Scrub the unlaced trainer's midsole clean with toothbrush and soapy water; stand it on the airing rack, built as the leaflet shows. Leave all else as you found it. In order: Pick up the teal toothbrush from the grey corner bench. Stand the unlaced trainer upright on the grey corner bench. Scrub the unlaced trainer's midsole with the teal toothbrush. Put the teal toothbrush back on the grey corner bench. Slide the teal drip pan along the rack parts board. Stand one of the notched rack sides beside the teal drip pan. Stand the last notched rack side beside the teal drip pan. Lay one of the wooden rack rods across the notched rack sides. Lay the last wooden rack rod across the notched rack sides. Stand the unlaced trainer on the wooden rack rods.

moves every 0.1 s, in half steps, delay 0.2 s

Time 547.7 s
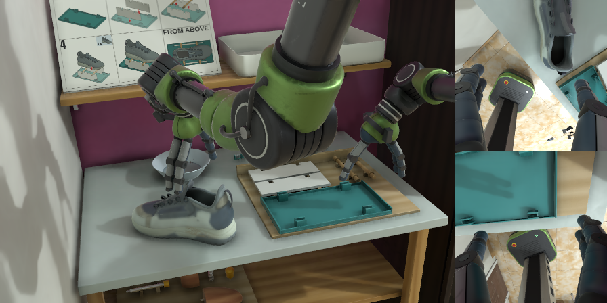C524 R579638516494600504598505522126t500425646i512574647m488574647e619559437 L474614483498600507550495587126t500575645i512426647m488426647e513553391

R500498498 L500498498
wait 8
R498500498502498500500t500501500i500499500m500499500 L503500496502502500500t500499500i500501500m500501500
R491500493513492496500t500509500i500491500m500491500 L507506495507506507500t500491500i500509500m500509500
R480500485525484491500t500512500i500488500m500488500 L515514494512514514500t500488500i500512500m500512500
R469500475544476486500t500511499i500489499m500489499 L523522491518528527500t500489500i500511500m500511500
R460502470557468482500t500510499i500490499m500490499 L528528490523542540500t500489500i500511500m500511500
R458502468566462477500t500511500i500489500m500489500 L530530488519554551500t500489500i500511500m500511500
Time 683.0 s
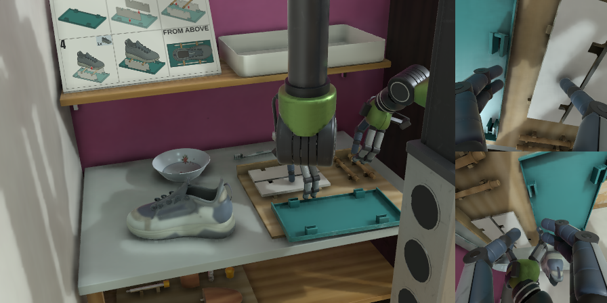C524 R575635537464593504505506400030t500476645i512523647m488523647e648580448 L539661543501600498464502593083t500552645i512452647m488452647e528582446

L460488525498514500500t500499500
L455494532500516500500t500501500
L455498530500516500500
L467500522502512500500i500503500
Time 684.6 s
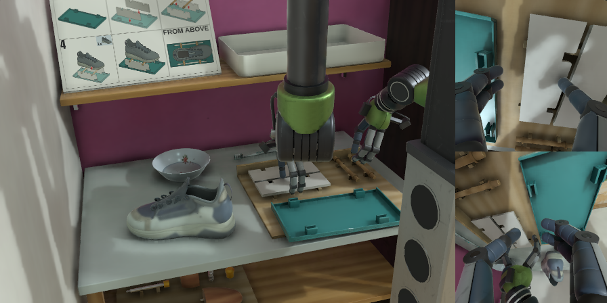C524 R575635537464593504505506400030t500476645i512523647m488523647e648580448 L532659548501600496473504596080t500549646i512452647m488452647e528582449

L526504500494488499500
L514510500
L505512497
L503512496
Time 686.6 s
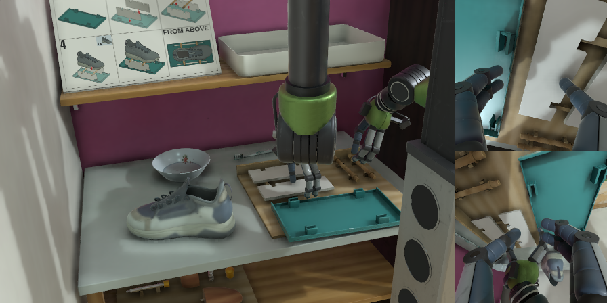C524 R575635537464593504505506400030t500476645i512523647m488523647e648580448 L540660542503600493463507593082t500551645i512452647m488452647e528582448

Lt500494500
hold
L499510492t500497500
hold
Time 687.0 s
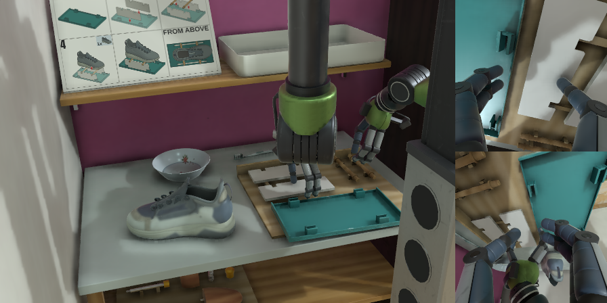C524 R575635537464593504505506400030t500476645i512523647m488523647e648580448 L540660542503600493463507593078t500546646i512452647m488452647e528582448

Lt500499501
L499508496t500500501
L496508499t500501501
L495508503
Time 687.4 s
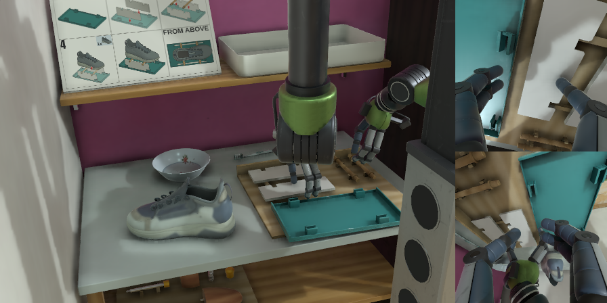C524 R575635537464593504505506400030t500476645i512523647m488523647e648580448 L540660542503600493463507593077t500546645i512452647m488452647e528582447

L495506507t500503500
L495504509
L494502511t500506500
L497498510t500507500
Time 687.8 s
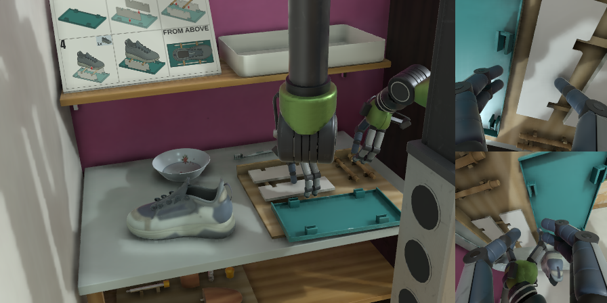C524 R575635537464593504505507400030t500476645i512523647m488523647e648580448 L540660543503600493463508592075t500543646i512452647m488452647e529582448

L497494506t500507500
L495488505
L493484505500502500500t500503500
L481488507504508501500t500499500
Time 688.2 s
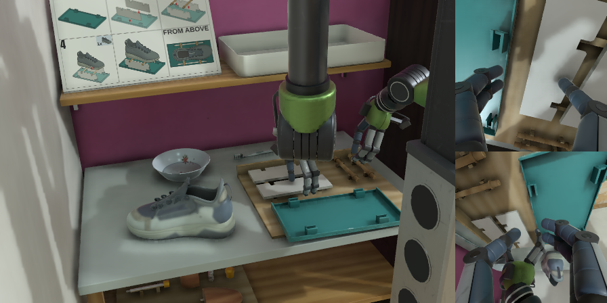C524 R575635537464593504505506400030t500476645i512523647m488523647e648580448 L539659545503600491463509592082t500550646i512452647m488452647e529582450

L465498507508516503500t500498500
L456504508510520503500
L459506506510520503500
L471504504508514501500t500499500
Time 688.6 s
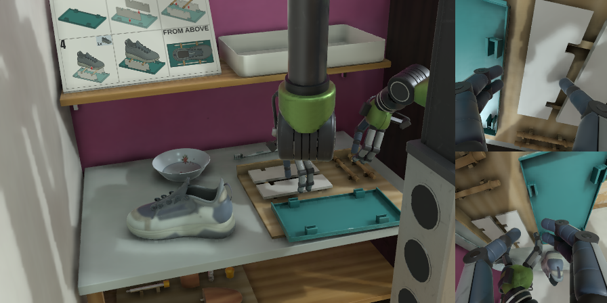C524 R575635537464593504505506400030t500476645i512523647m488523647e648580448 L535658546502600493468507594082t500550646i512452647m488452647e528582450

L484502502506508501500
hold
hold
hold
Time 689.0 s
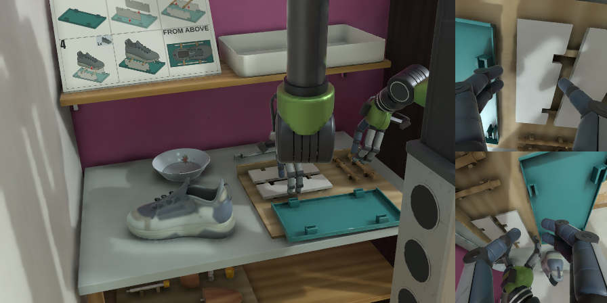C524 R575635537464593504505506400030t500476645i512523647m488523647e648580448 L531659547501600497475503597081t500549646i512452647m488452647e528582448

L498506502
L497512506
L497518506
L499520504
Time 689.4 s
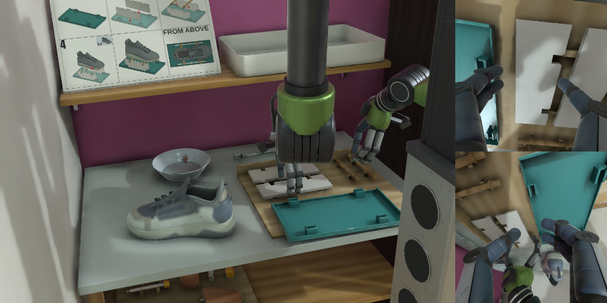C524 R575635537464593504505506400030t500476645i512523647m488523647e648580448 L530659547500600498476502597081t500549646i512452647m488452647e528582448

L500520502
L500516500
hold
L500504498
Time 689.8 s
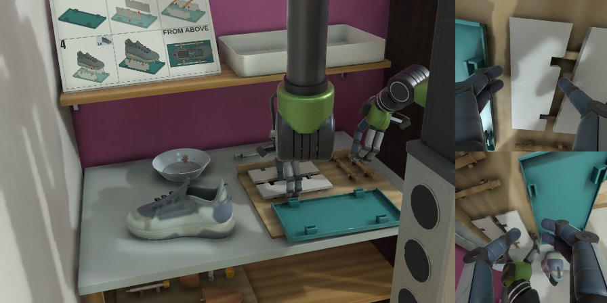C524 R575635537464593504505506400030t500476645i512523647m488523647e648580448 L530663548501600498476502597081t500549646i512452647m488452647e528582450

hold
hold
L500500498
hold
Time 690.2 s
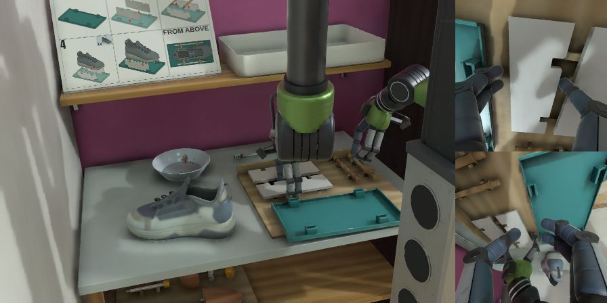C524 R575635537464593504505506400030t500476645i512523647m488523647e648580448 L530664548501600498475502597081t500549646i512452647m488452647e528582450

hold
Lt500496500i500504500m500504500
Lt500495500i500505499m500505500
Lt500495498i500505497m500505498
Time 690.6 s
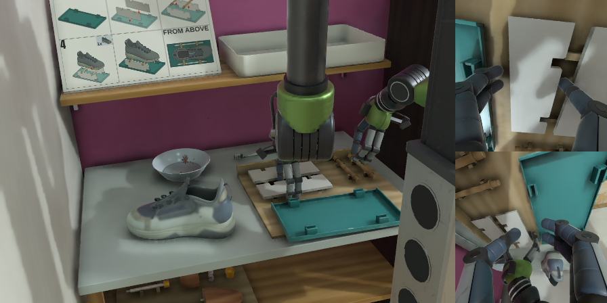C524 R575635537464593504505506400030t500476645i512523647m488523647e648580448 L530664548500600498476502597080t500549646i512452647m488452647e528582450

Lt500495496i500505495m500505496
Lt500495493i500505493m500505493
Lt500499499i500501499m500504493
Lt500496501i500503501m500502501
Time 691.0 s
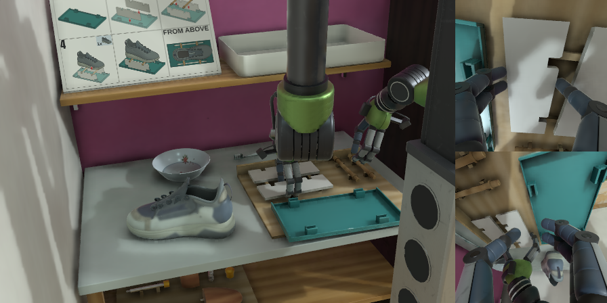C524 R575635537464593504505506400030t500476645i512523647m488523647e648580448 L530664548501600498476502597069t500544644i512458644m488458645e528582450

Lt500487500i500509501m500507503
Lt500478496i500516498m500513502
Lt500477495i500518497m500517499
Lt500478495i500519496m500517497
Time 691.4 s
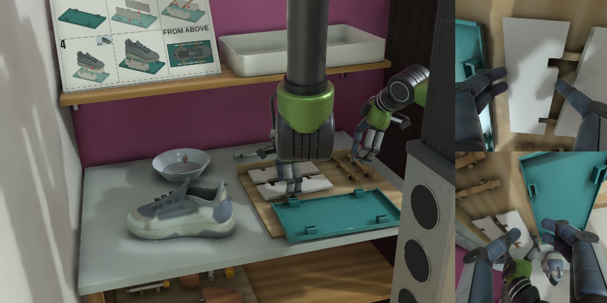C524 R575635537464593504505506400030t500476645i512523647m488523647e648580448 L530664548501600498476502597066t500542642i512459643m488459642e528582450

Lm500518497
hold
hold
R499494496496500501500 L500490498
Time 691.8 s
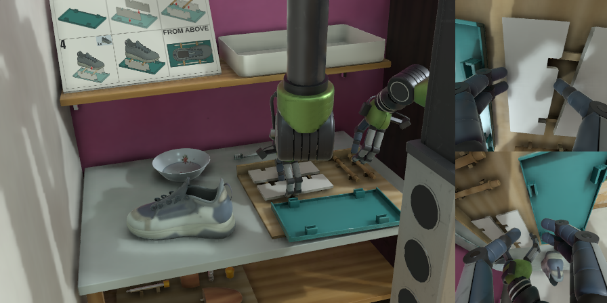C524 R575635537464593504505506400030t500476645i512523647m488523647e648580448 L530664548501600498475502597064t500541642i512459643m488460643e528582450

R495488493490502503500 L501480496
R491480493486502502500 L501464494
R488474488481502503500 L502450488
R486468486479498503500 L505438480507494505500
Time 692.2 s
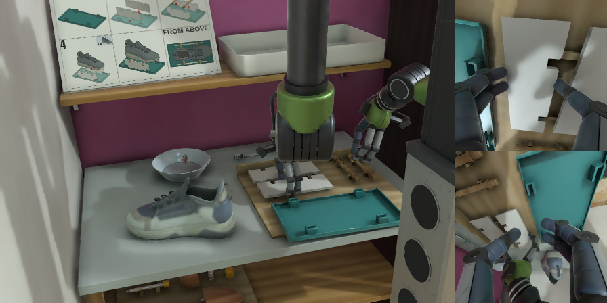C524 R575634536463593501505503400030t500476645i512523647m488523647e648580449 L530662548501600498476502597064t500540642i512459642m488460643e528582450

R486466484479496503500 L510434471515488510500t500494496i500505497m500504497
R486464482481496503500 L516436458528482518500t500517498i500488497m500487497
R486462482481496503500 L521436448541476524500t500509493i500489495m500488495
R488468482483498504500 L522446446543478524500t500497493i500492494m500492494
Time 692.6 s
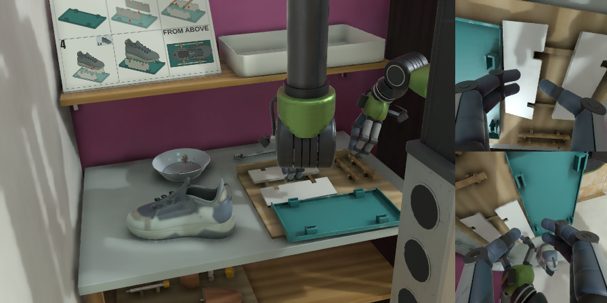C524 R572629534462592490506492400030t500476645i512523647m488523647e645580451 L531652545497600503472497596026t500520636i512477638m488476639e527582444

R491478489 L515464464532486517500t500502495i500499495m500500494
R497490494 L506482483t500500498i500503497m500503495
Lt500494499i500504498m500504497
R500500500500500502500 Lt500495500m500504499
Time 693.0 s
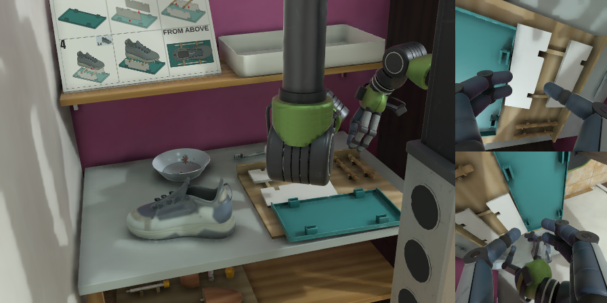C524 R571624531460590483507484402030t500476645i512523647m488523647e643581454 L534644538484596522464473589042t500527630i512468632m488468633e524582429

Lt500495500i500505500m500505500
Lt500495500i500505500m500505500
Lt500495500i500505500m500505500
Lt500495500i500505500m500505500
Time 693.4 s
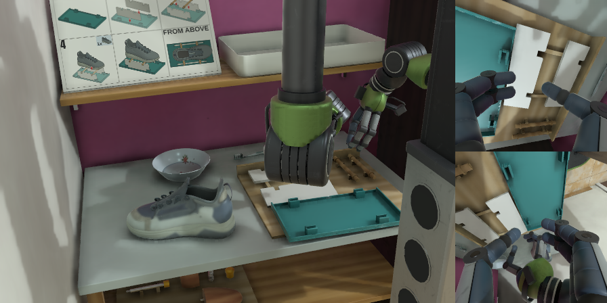C524 R570624532460590482507484402030t500476645i512523647m488523647e643581454 L534644538483596523463472589032t500522630i512473630m488473631e523582429

Lt500495500i500505500m500505500
Lt500495500i500505500m500505500
Lt500495500i500505500m500505500
Lt500495500i500505500m500505500
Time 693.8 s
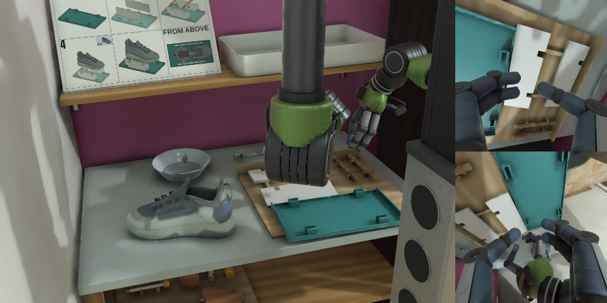C524 R570624532460590482507484402030t500476645i512523647m488523647e643581454 L534644538483596523463472589020t500515629i512479630m488479631e523582429

Lt500495500i500505500m500505500
Lt500495500i500505500m500505500
Lt500495500i500505500m500505500
Li500505500m500505500
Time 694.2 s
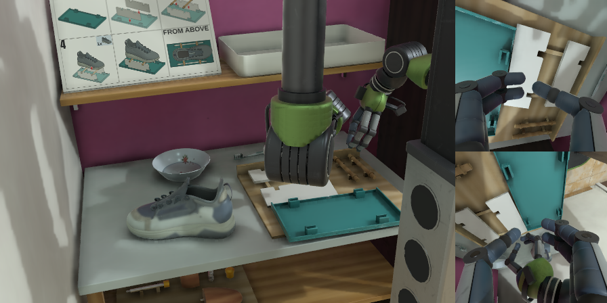C524 R570624532460590482507484402030t500476645i512523647m488523647e643581454 L534644538483596523463472589008t500509629i512485630m488485631e523582429

Li500504500m500505500
Lt500505505i500498505m500498505
Lt500524516i500479515m500479515
Lt500550519i500455518m500455518
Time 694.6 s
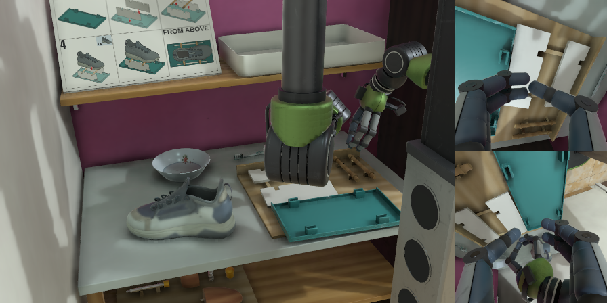C524 R570624532460590482507484402030t500476645i512523647m488523647e643581454 L534644538483596523463472589000t500505629i512490630m488490631e523582429

Lt500560510i500446510m500447510
hold
hold
Lt500509497i500490498m500489498
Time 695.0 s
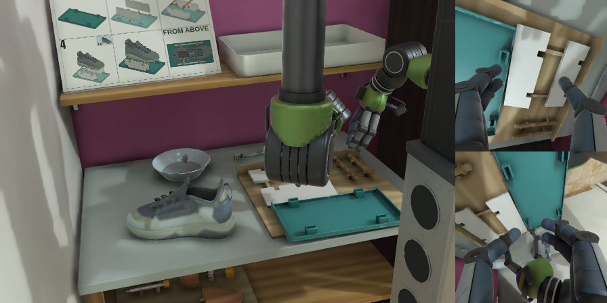C524 R570624532460590482507484402030t500476645i512523647m488523647e643581454 L534644538483596523463472589101t500560649i512442650m488442650e523582429

hold
Lt500500499i500501499m500500499
L502500498498500500500t500490500i500511500m500511500
L502502498496500497500t500488500i500511500
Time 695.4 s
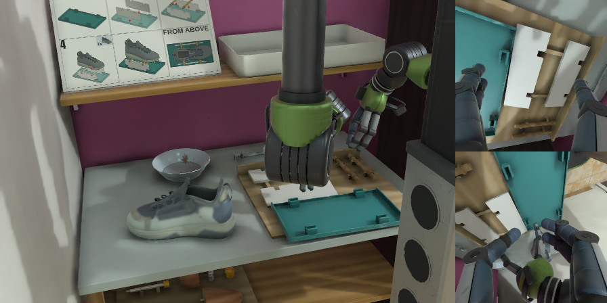C524 R570624532460590482507484402030t500476645i512523647m488523647e643581454 L534644538483596523463472589126t500574646i512427647m488427647e523582429

L506506499493500495500t500489499i500510499m500510499
L508510497489502492500t500490499i500510499m500510499
L512514498485502490500t500489500i500511500m500510500
L515518496482502487500t500495500i500501500m500500499
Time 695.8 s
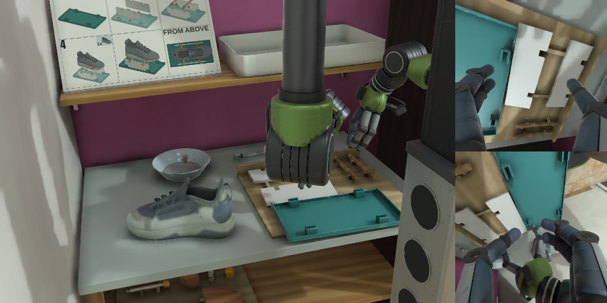C524 R570624532460590482507484402030t500476645i512523647m488523647e643581454 L534645538485597520463475590103t500561646i512441647m488441647e523582429

L517520496478502487500t500491501i500506501m500506501
L517522496476502486500t500495500i500505500m500504500
L517522496476502486500i500504500m500505500
L516522498478502487500t500500499i500499500m500499500
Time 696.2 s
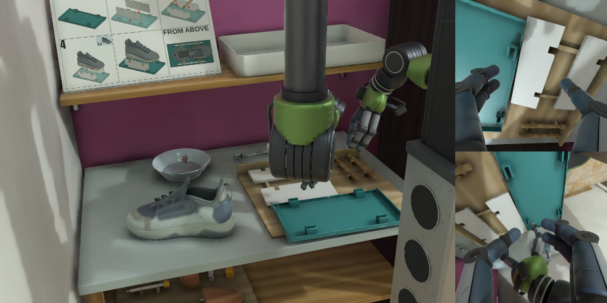C524 R570624532460590482507484402030t500476645i512523647m488523647e643581454 L537648537492599510463488592086t500551646i512448647m488447647e525582433

L515520496480502487500t500491500i500506500m500506500
L512518498483502490500t500501500i500501500m500501500
L509518495487502492500t500502500m500502500
L508516499491502493500
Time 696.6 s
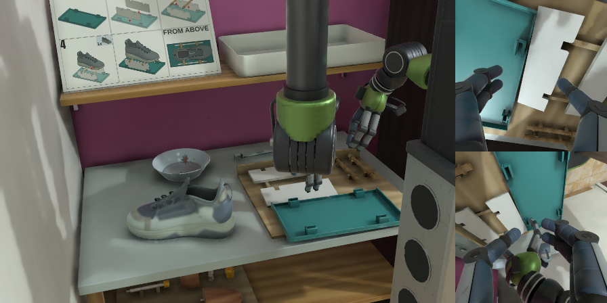C524 R570624532460590482507484402030t500476645i512523647m488523647e643581454 L540652537499600497463503593076t500545646i512453647m488452647e526582439

L505516497
L504514499496500497500
L500514498
L500512498
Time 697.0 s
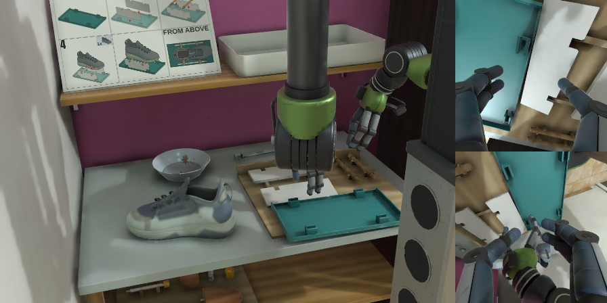C524 R570624532460590482507484402030t500476645i512523647m488523647e643581454 L541655537503600492465509593080t500549645i512452647m488452647e527582442

L500512498
L500514498
L500516500
L500516500
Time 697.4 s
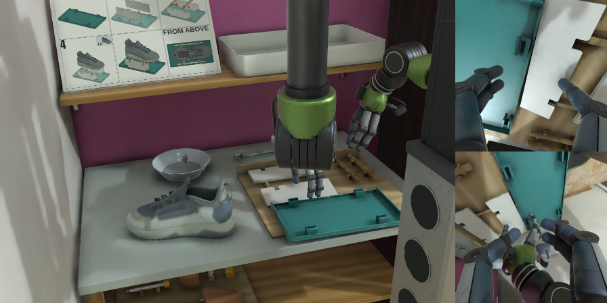C524 R570624532460590482507484402030t500476645i512523647m488523647e643581454 L541657537503600491464510593080t500549645i512452647m488452647e527582443

L500516500
L500514502
L499510504
L499510506
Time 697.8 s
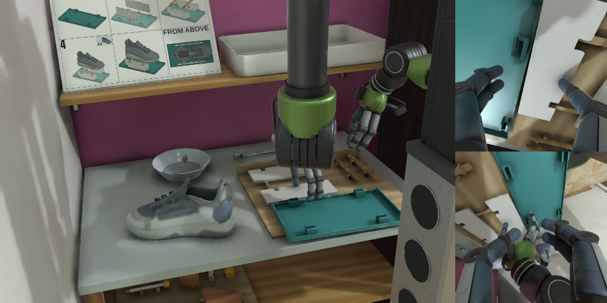C524 R570624532460590482507484402030t500476645i512523647m488523647e643581454 L541660537503600491464509593079t500548645i512452647m488452647e528582443

L497510510
L496510514t500503501
L496510516
L496510518t500505501
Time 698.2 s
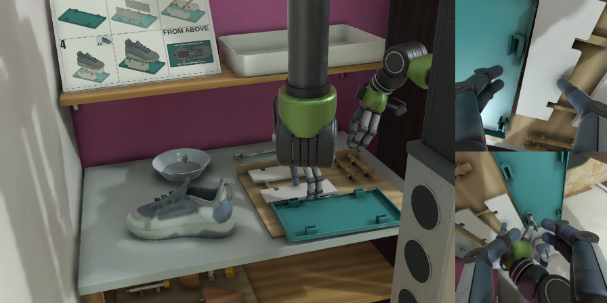C524 R571624531459590482507484402030t500476645i512523647m488523647e643581454 L541660538503600493464508593078t500547645i512452647m488452647e528582444

L493510519
L493510519t500507501
L494510515t500507500
L497510510t500507500
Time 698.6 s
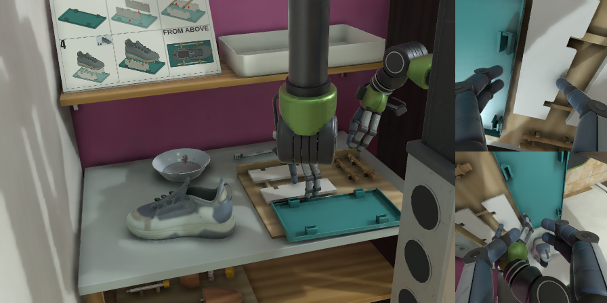C524 R571624531459590483507484402030t500476645i512523647m488523647e643581454 L540660542503600493464507593077t500546646i512452647m488452647e528582447

L497502506
L498496500
L498490498
L498486500
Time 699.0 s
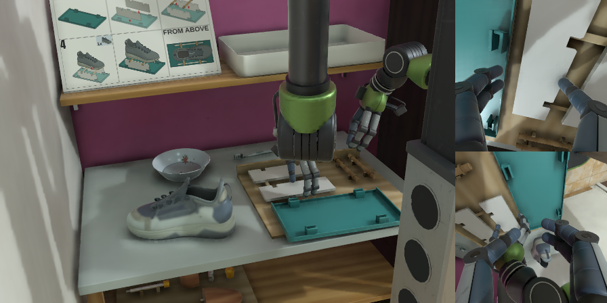C524 R571624532460590482507484402030t500476645i512523647m488523647e643581454 L540660544503600492464508593080t500549646i512452647m488452647e529582450

L492486501500504500500
L483490504504508501500t500497500
L471498504508512501500
L462502509512518504500
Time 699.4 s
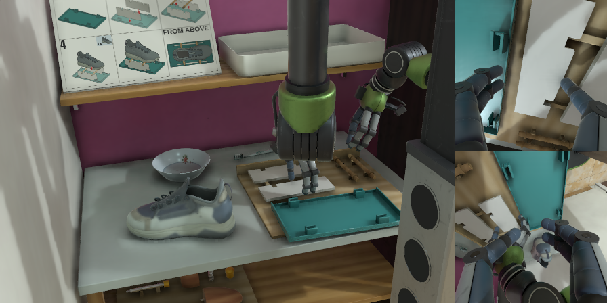C524 R570624532460590482507484402030t500476645i512523647m488523647e643581454 L539658545503600491465509593084t500553646i512452647m488452647e529582450

L460504509512518504500t500498500
L465502507512516504500
L475500505
hold
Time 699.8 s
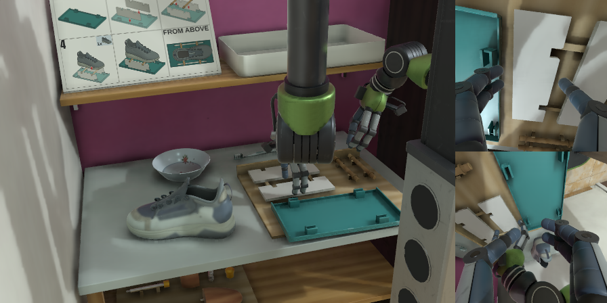C524 R570624532460590482507484402030t500476645i512523647m488523647e643581454 L533659546501600497474503597081t500550646i512452647m488452647e528582448

L496498499502502500500
L500500498
hold
hold
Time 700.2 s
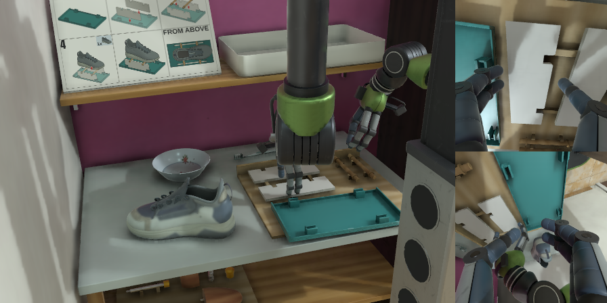C524 R570624532460590482507484402030t500476645i512523647m488523647e643581454 L530659547500600499477501597080t500549646i512452647m488452647e527582446

hold
L502506498500498500500
L502512498500496500500
L504518501
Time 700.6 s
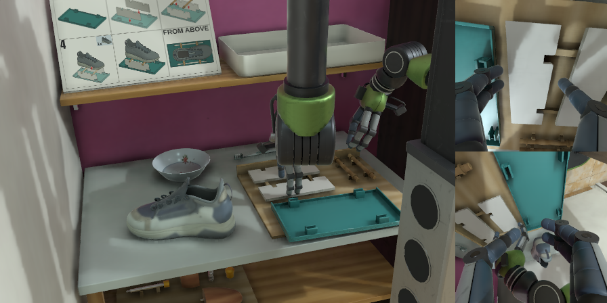C524 R570624532460590482507484402030t500476645i512523647m488523647e643581454 L531659547500600500477501597080t500549646i512452647m488452647e527582446

L502520500
L502520498500498500500
L501516496
L500510498
